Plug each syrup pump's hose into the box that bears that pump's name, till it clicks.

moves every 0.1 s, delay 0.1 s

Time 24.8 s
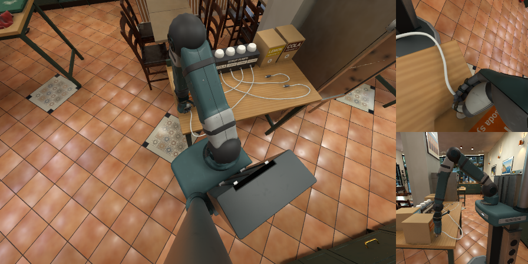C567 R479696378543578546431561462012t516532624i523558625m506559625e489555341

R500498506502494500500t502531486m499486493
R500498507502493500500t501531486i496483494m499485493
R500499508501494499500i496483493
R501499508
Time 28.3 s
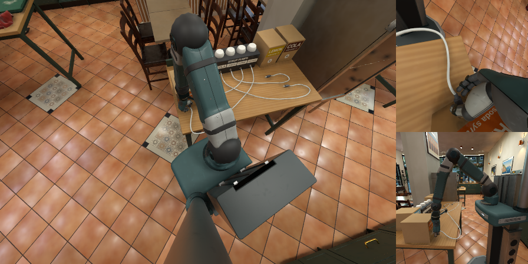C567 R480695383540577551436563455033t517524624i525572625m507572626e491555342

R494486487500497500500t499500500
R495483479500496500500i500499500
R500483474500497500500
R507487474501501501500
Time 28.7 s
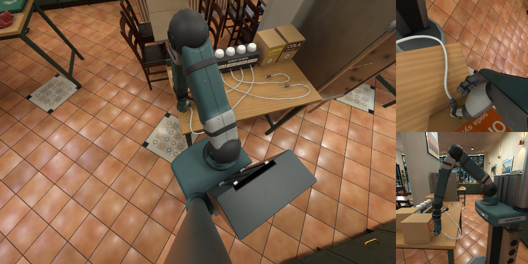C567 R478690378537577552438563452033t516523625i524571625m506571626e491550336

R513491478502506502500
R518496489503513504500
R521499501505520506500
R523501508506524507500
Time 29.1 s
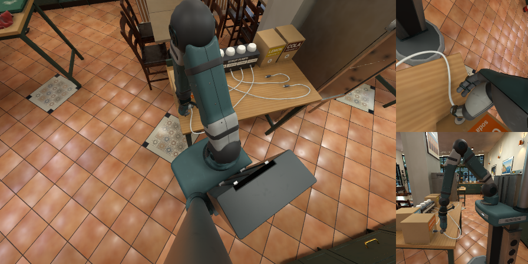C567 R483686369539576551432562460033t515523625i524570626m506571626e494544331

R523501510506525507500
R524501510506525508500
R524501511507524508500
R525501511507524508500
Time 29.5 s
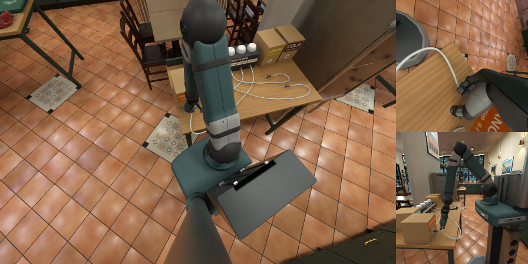C567 R493686373548577542417555494033t515523625i524570626m506571626e500544333

R525501511507524509500
R525501511507524509500
R526501511507524509500
R526500513507524509500
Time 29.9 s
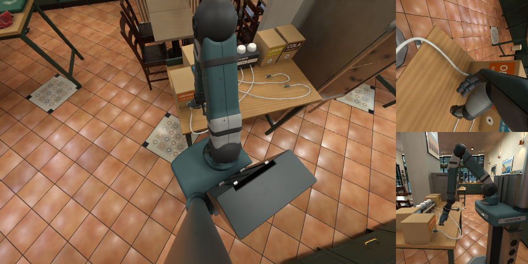C567 R504687377551580531415542530033t515523625i524570626m506571626e507545337

R526500517507524510500
R527500525508523510500
R527501533508522509500
R524501542507519508500
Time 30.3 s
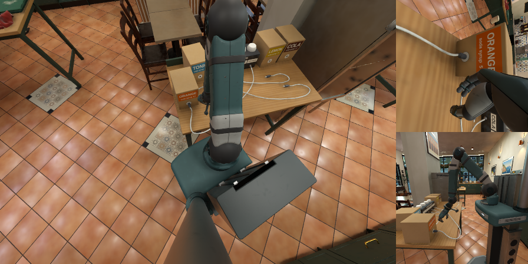C567 R514687385548585522427525563033t515523625i524570626m506571626e514547341

R520501548506516507500
R518500551506513506500
R517500551506511506500
R516500551506510505500
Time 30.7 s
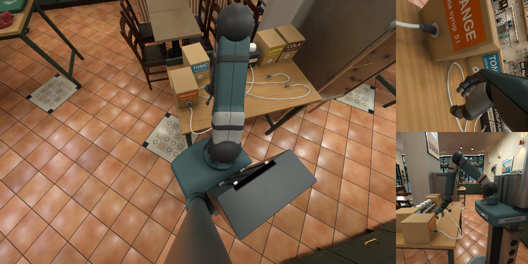C567 R523688405543589518443511582032t515523625i524570626m506571626e520553346

R516500551506510505500
R515500550505509506500
R514500548505508505500
R512500542505507505500
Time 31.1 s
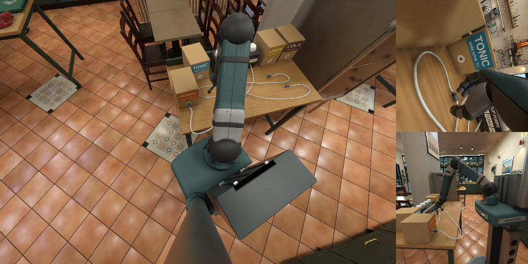C567 R529688427537591518456500590032t515523625i524570626m506571626e523561353

R510500534504506504500
R507500525503504503500
R505500518503503502500
R503500509
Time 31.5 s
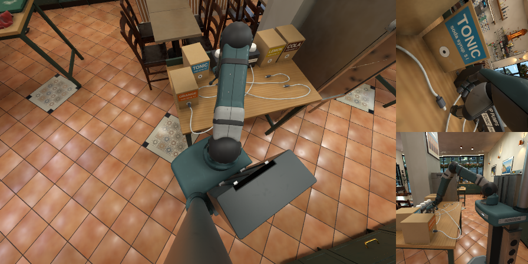C567 R533688443533592520465493593032t515523625i524570626m506571626e526568357

hold
hold
R499500500
hold
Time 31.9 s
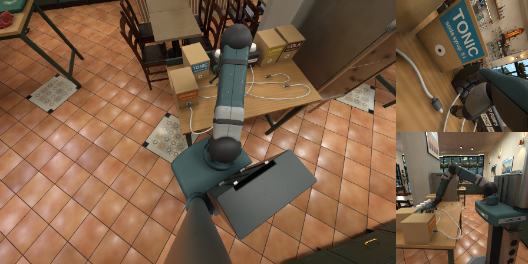C567 R534688445533592521466491594032t515523624i524570626m506571626e526569358

hold
hold
R500508499
R499516498
R499522498
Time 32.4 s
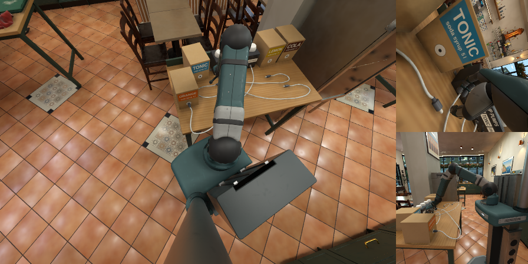C567 R534690445533592521466491594032t515523625i524570626m506571626e526570358

R499523498
R499521498
R499517499
R499514500
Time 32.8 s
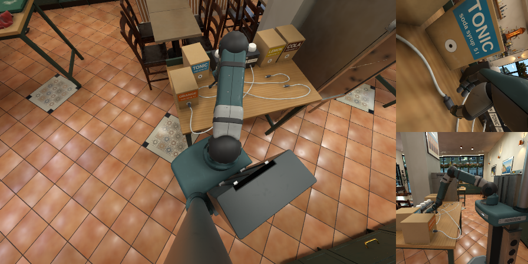C567 R534699444533592521466491594032t515523625i524570626m506571626e526577362

R500512500
R500511500
R500508500
R500504500
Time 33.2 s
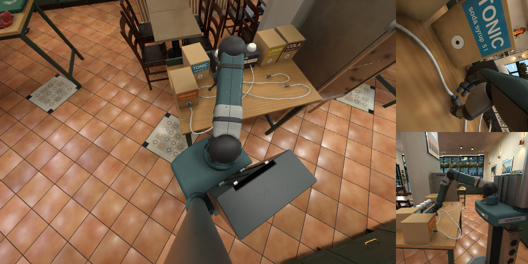C567 R534705444533592521466491594032t515523625i524570626m506571626e526581363

R500502499
hold
Rt500505500i500494500m500494500
hold
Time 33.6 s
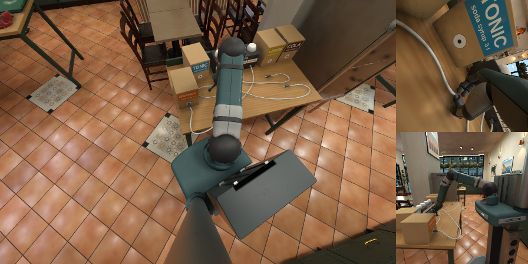C567 R534706444533592521466491594032t515524624i524570626m506571626e526582364

Rt500505500i500494500m500494500
Rt500505500i500494500m500494500
Rt500505500i500494500m500494500
Rt500504500i500494500m500494500
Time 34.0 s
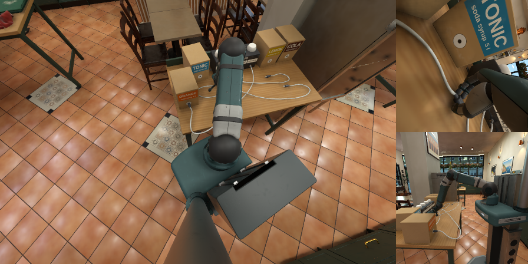C567 R534706444533592521466491594021t515528624i524564626m506564626e526582364

Rt500500499i499493499m500499499
Rt501507498i499496499m500496498
R500501500t502515496i498494498m500493497
Rt502521493i498492496m500491496
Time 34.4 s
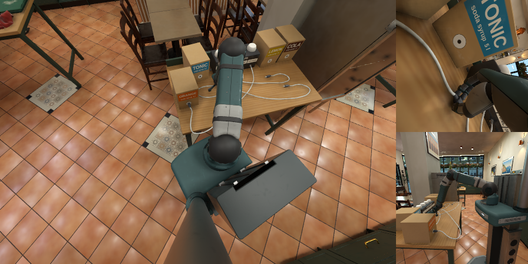C567 R533706444533592521466490594015t515530624i524559626m506560625e526582364

Rt502519494
Rt501516495i499492497m499492497
Rt501513496i499494498m499493497
hold
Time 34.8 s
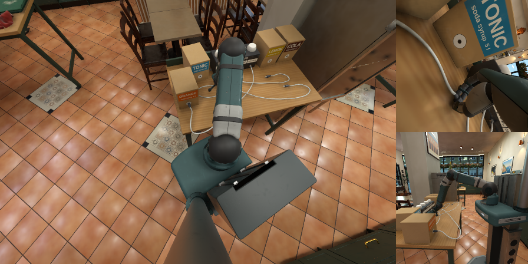C567 R533706444533592521466491594012t515532624i524559625m507560625e526582364

hold
R500490500
R499481500500499499500
R497477499498495496500
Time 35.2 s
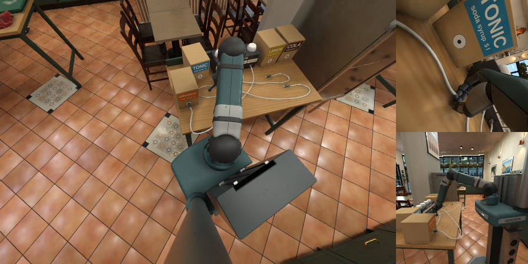C567 R534704444533592521466491594012t515532624i524559625m506560625e526581363

R494479498495491492500
R491487497493486489500
R490496497492483487500
R489501496491481486500
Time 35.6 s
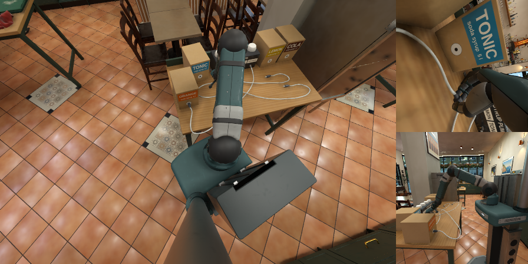C567 R531696443540589520454501589012t515532624i524559625m506560625e524574360

R489502496491481486500
R488503495492480487500
R488503495492480487500
R489503495492480488500
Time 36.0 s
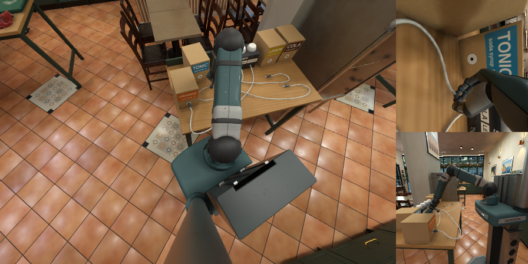C567 R527697441552582523432523570012t515532624i524559625m506559625e521573360

R489503495492479488500
R489503495492478488500
R490502495492478489500
R490502494492478490500
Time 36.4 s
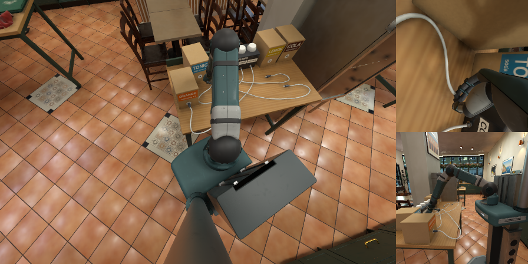C567 R523698439558575532421543542012t515532624i524559625m506559625e518574360

R490503494492478490500t499514496m500494498
R491503494492478491500
R491502495492478491500
R491502495493477491500
